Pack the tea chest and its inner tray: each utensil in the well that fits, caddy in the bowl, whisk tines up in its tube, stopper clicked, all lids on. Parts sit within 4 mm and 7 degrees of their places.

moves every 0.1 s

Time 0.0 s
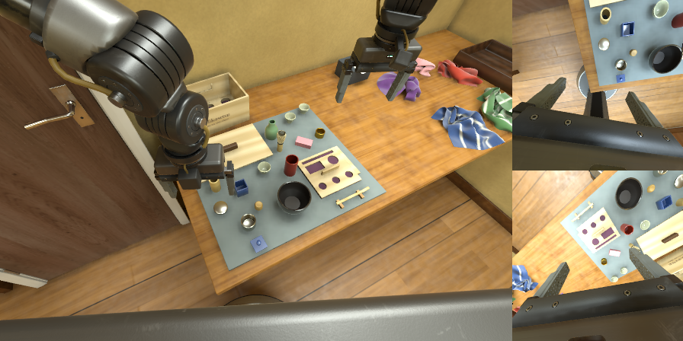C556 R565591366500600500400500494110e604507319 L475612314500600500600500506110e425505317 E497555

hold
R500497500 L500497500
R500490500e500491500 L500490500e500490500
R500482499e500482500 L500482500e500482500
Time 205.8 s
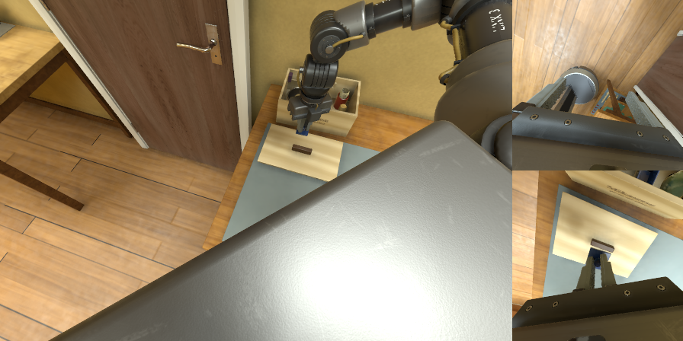C562 R541652372500600500596500528012e590550362 L378611267500600500504500600110e355520215 E470562

R526487551
R526489550e506490498
R528493549
R528497549
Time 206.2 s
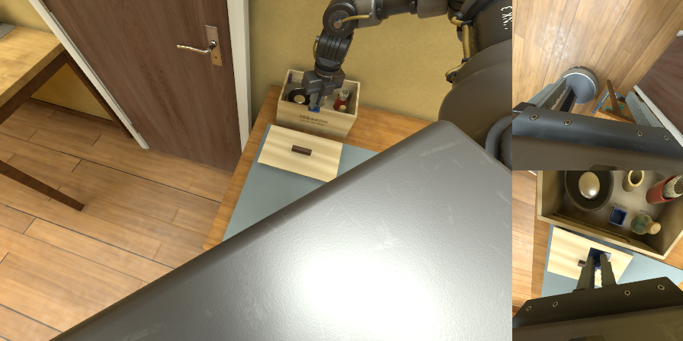C562 R552649393500600500596501528012e593547361 L378612267500600500504500600110e355520215 E470562

R527508544e494511503
R524519536e491519504
R520529524
R513534514
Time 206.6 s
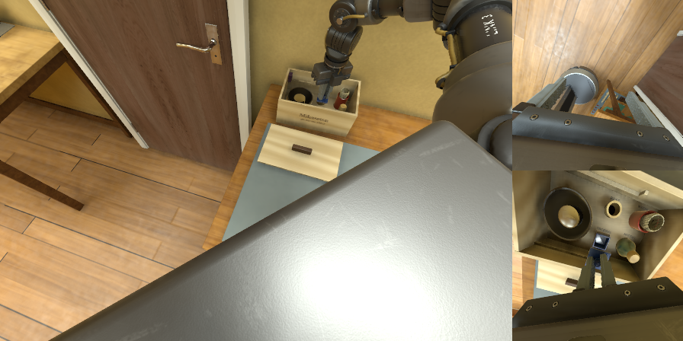C562 R560654406500600499596501528012e590552362 L378610267500600500504500600110e355520215 E470562

R508534506
R503529502
R501521500
R500516499
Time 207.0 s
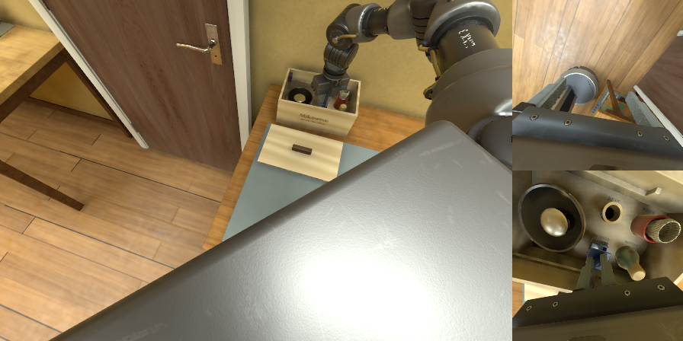C562 R563667408500600500596500528012e586560363 L378610267500600500504500600110e355520215 E470562

R500511499
R500507500
R500505500
hold
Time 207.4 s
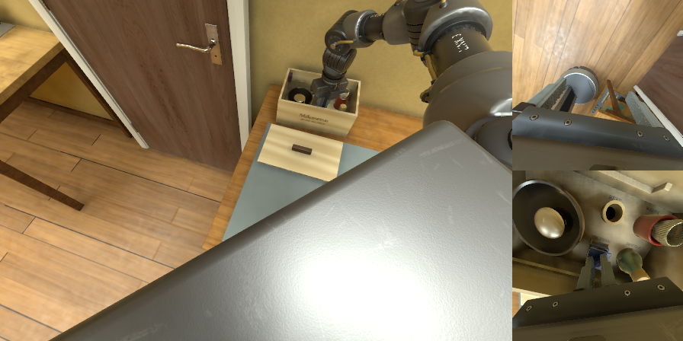C562 R563670408500600500596500528012e585563363 L378610267500600500504500600110e355520215 E470562

R499501500
hold
R500500499
hold
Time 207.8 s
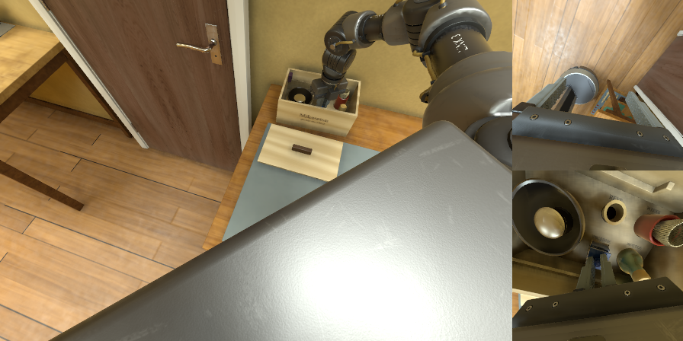C562 R563671407500600500596500528012e584563363 L378610267500600500504500600110e355520215 E470562

hold
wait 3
R500501501
R500502501500499500500
R500504500
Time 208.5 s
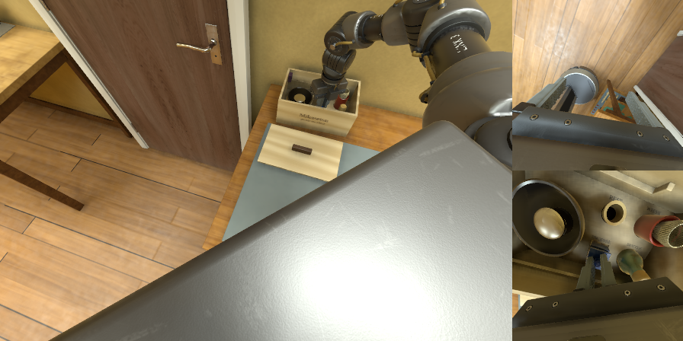C562 R563671408500600500596500528012e584563363 L378610267500600500504500600110e355520215 E470562

R500505500500499500500
R500506500
R500506500
R499504500
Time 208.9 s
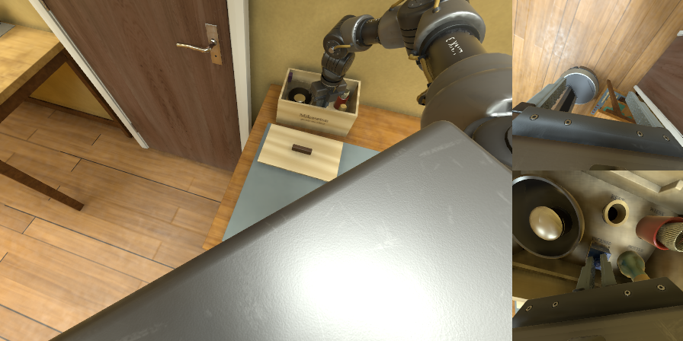C562 R563673408500600500596500529012e583565363 L378610267500600500504500600110e355520215 E470562

hold
R500500500
hold
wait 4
R500500500500500500510
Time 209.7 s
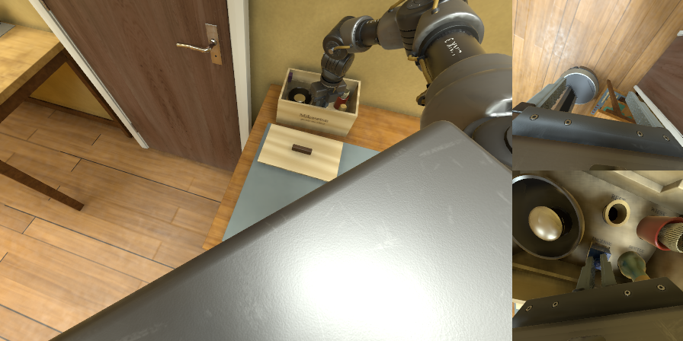C562 R563674408500600500596500529012e583565363 L378610267500600500504500600110e355520215 E470562

R500500500500500500507
hold
hold
R500498500
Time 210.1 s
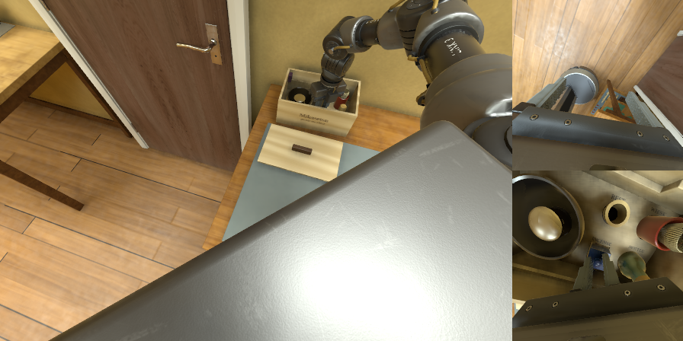C562 R563674408500600500596500529019e583565363 L378610267500600500504500600110e355520215 E470562

R500489500
R501479500
R506468499500499500500
R511461494500496500500
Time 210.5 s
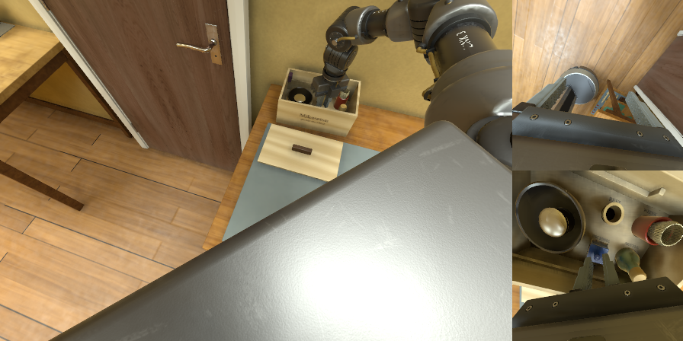C562 R564666408500600500595500530019e587560363 L378611267500600500504500600110e355520215 E470562

R514461482500493500500
R514469468499490500500
R513481457499488500500
R512493449499486500500
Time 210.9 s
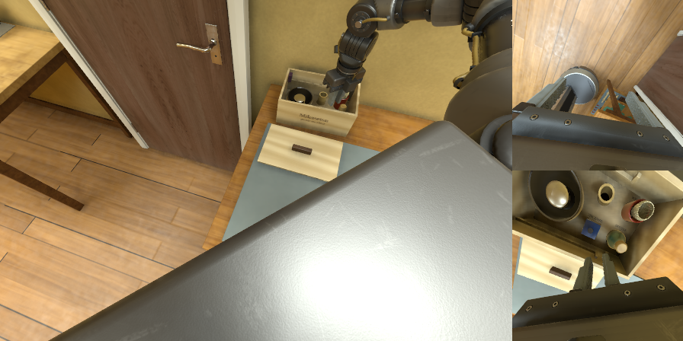C562 R569653396500600500591500542019e603551356 L378610267500600500504500600110e355520215 E470562

R511501446499486500500
R510505445499486500500
R509508445500486500500
R508509446500486500500
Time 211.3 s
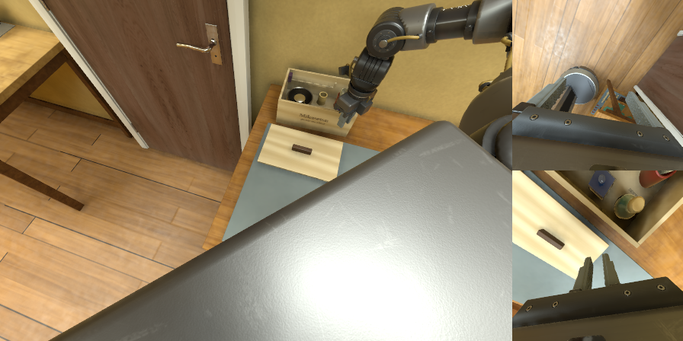C562 R574654374500600501580500560019e617552347 L378610267500600500504500600110e355520215 E470562

R508509446499486500500
R508509445499486500500
R507509446499486500500
R507509446499486500500
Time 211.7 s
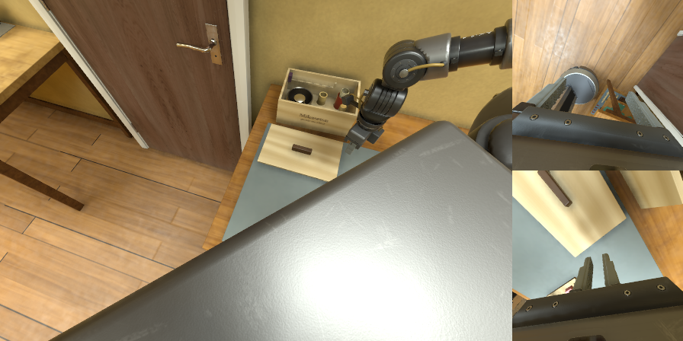C562 R577658351500600500566500575019e626554338 L378610267500600500504500600110e355520215 E470562

R507509446500486501500
R507509445500486501500
R507509445499486500500
R507509445499486500500
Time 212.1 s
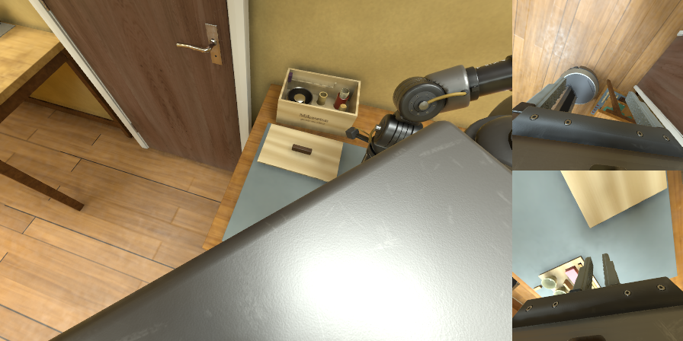C562 R580662328500600500549500587019e631557332 L378610267500600500504500600110e355520215 E470562

R506509447500486500500
R507509447500487500500e508509486
R506509451500490501500
R506509451499493501500
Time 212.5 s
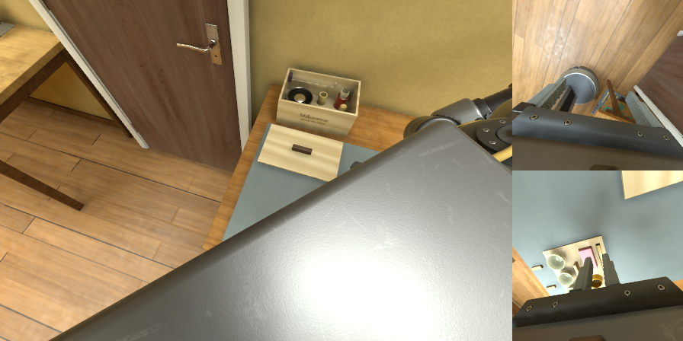C562 R582665311500600500535500594019e634560328 L378610267500600500504500600110e355520215 E470562

R505507458
R504507470500499500500
R503510481
R502513490e500512497
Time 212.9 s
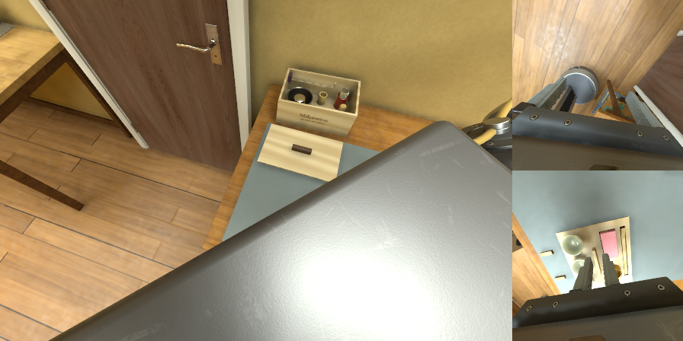C562 R585669294501600500530500595019e634564326 L378610267500600500504500600110e355520215 E470562

R500512496
R500508498
R499504501
hold
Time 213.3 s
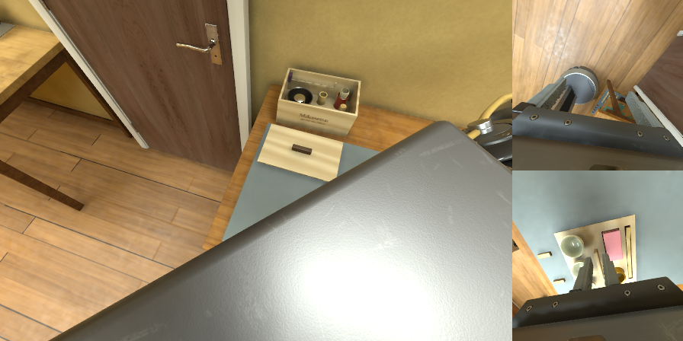C562 R585673293500600500530500595019e634568326 L378610267500600500504500600110e355520215 E470562

hold
R500499500500500500495
hold
R500500500
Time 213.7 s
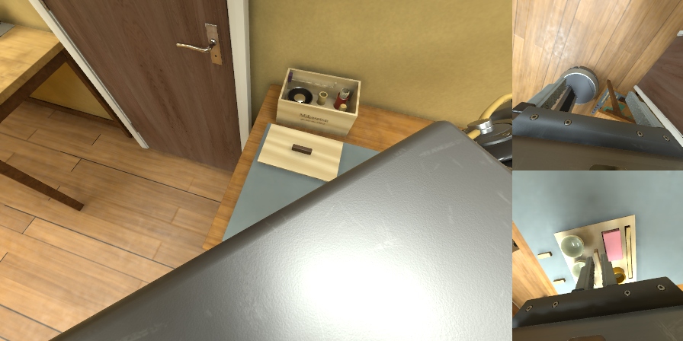C562 R585673293500600500530500595014e634567326 L378610267500600500504500600110e355520215 E470562

R500504499
R500510498500501500500
R500514498
R500516499
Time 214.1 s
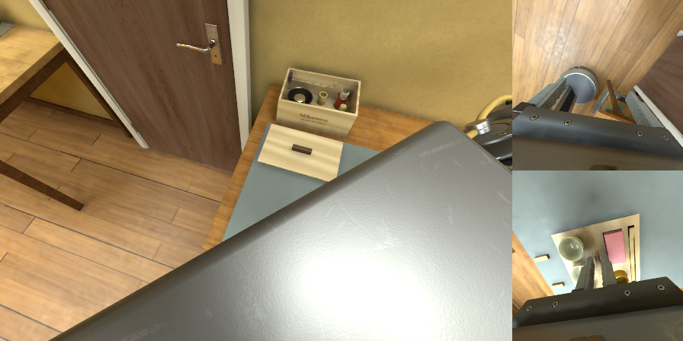C562 R585677292500600500531500595014e633570326 L378610267500600500504500600110e355520215 E470562

R500514499
R500510500
R500505500
hold
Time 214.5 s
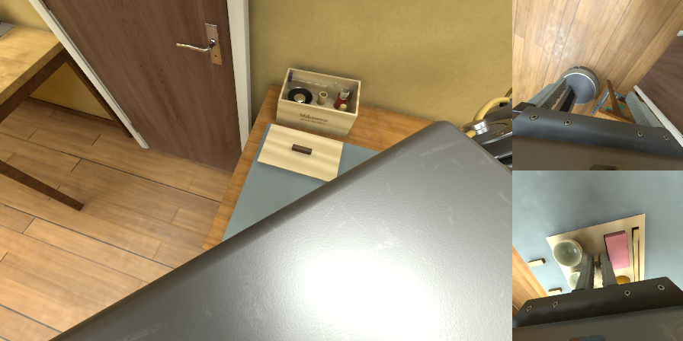C562 R585681292500600500531500595014e631574327 L378610267500600500504500600110e355520215 E470562

hold
R500500500500500500486
hold
hold
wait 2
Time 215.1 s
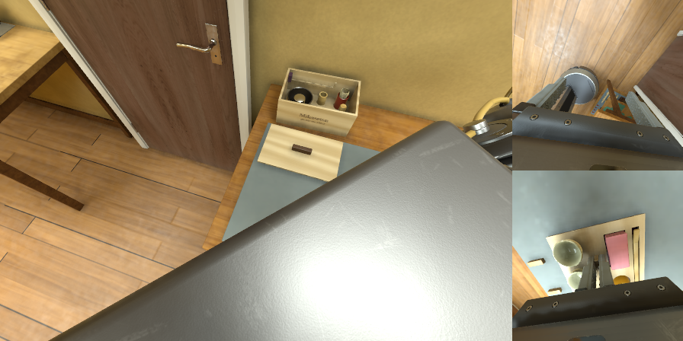C562 R585681292500600500531500595007e631574327 L378610267500600500504500600110e355520215 E470562

R500494500
R500486500
R498483507500503500500
R496484516500506500500
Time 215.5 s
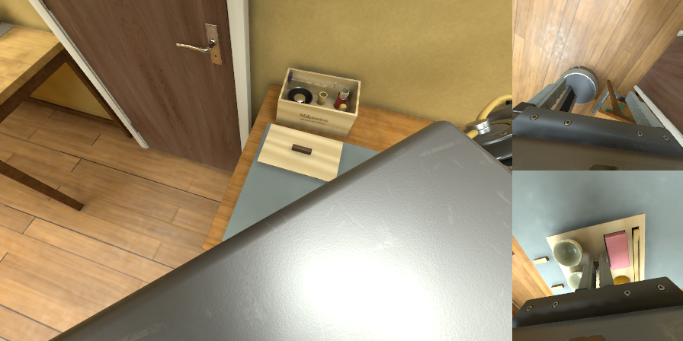C562 R584676294500600500534500594007e633571327 L378610267500600500504500600110e355520215 E470562

R496487521500511500500
R496490520500516500500
R497493516500519499500
R498495514500519499500
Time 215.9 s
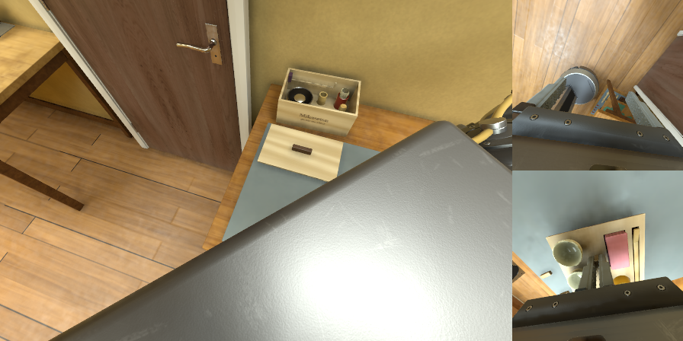C562 R583672301500600500551500586007e633566328 L378610267500600500504500600110e355520215 E470562

R498495513500520500500
R498495513500520500500
R497495513500519499500
R497495513500519499500
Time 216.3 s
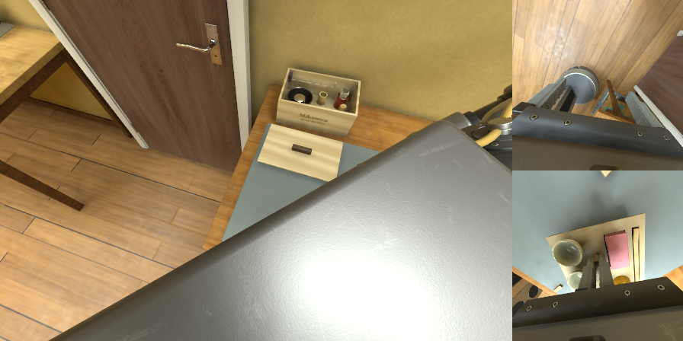C562 R581670307500600500576500565007e632564329 L378610267500600500504500600110e355520215 E470562

R497495513500520500500
R498495512500520500500
R498495513500519500500
R498495513500519500500
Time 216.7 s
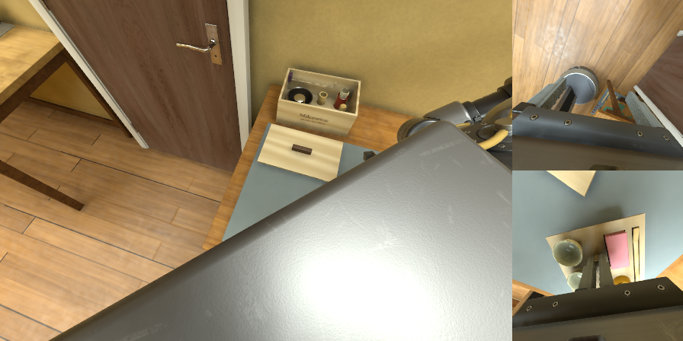C562 R580669312500600500590500544007e632563330 L378610267500600500504500600110e355520215 E470562

R498495513500519499500
R497495513500520499500
R497495513500520500500
R497495513500520500500
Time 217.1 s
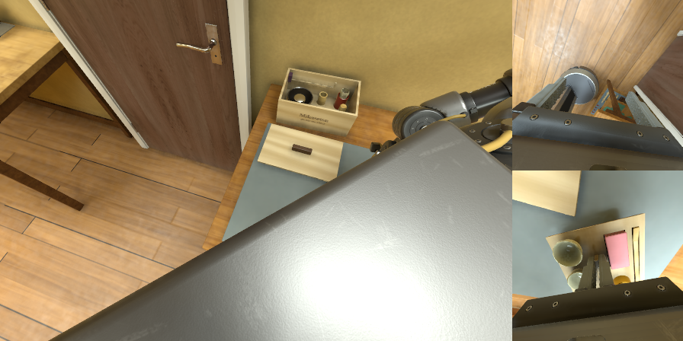C562 R579667318500600500599500517007e631562331 L378610267500600500504500600110e355520215 E470562

R497495513500519500500
R497496513499519500500
R497495513500519500500
R498495513500519500500
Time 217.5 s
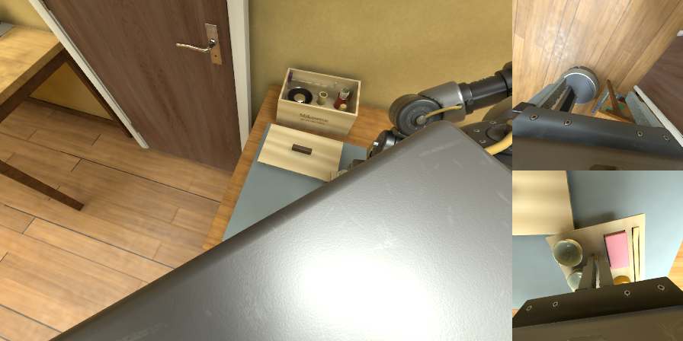C562 R578665323500600500599500489007e630562332 L378610267500600500504500600110e355520215 E470562

R497495513500519500500
R497495513500520500500e497496505
R497495513500520500500
R497495514500520500500
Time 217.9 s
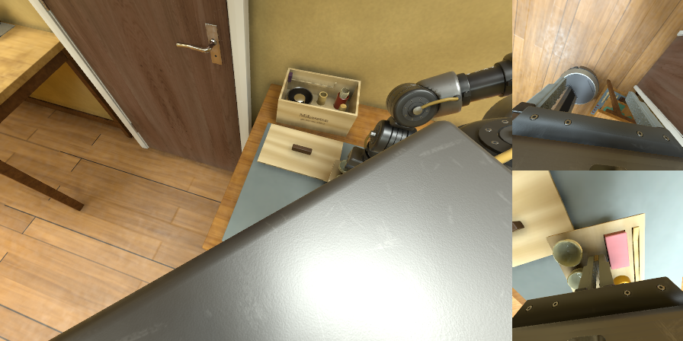C562 R577663329500600500591500458007e629560333 L378610267500600500504500600110e355520215 E470562

R498495513499519500500
R498495513500519500500
R497495512500519500500
R497495512500519500500
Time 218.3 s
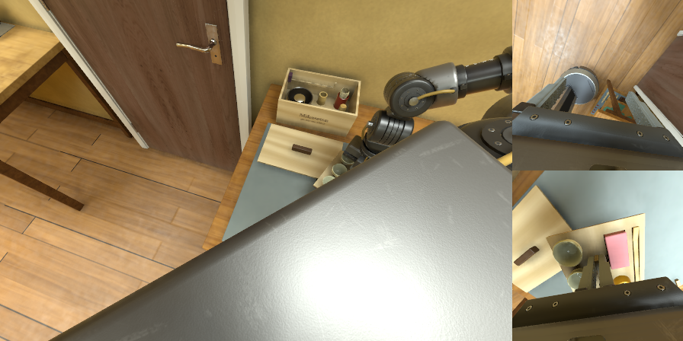C562 R576662334500600500577500437007e629560334 L378610267500600500504500600110e355520215 E470562

R497495513500519500500
R497495513500519500500
R497495513500520500500
R497495513500520500500
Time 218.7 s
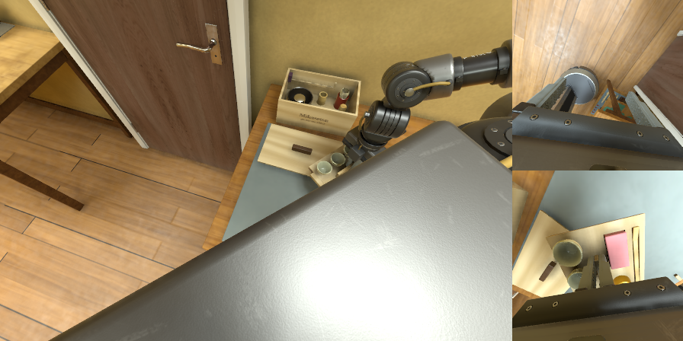C562 R575660340500600500553500415007e628559336 L378610267500600500504500600110e355520215 E470562

R497494513500519500500
R497495513500519500500
R498495513500519500500
R497495513500519500500
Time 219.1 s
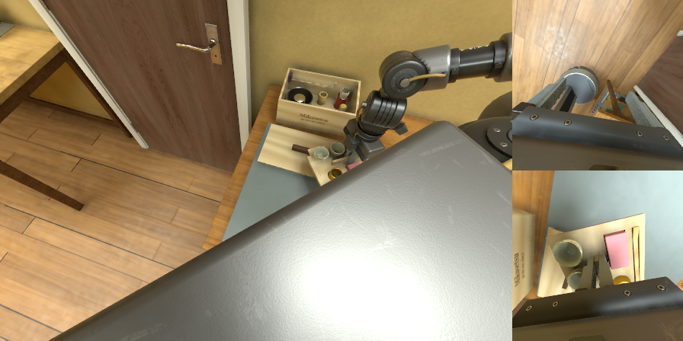C562 R574658346500600500528500404007e626559337 L378610267500600500504500600110e355520215 E470562

R497495513500519500500
R497495513500520500500
R497494513500520501500
R497494513500519501500
